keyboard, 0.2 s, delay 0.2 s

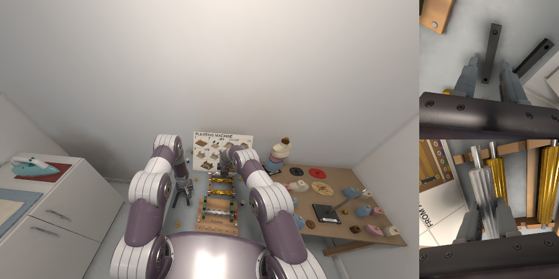R 96 835 524, 1 100 7, -9 7 -99, 26. L -147 867 404, 0 100 0, -97 0 -25, 36. Base. Camera 920, 0 69 72, 100 0 0

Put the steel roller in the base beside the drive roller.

R> a8 r14 s49 k1 x13
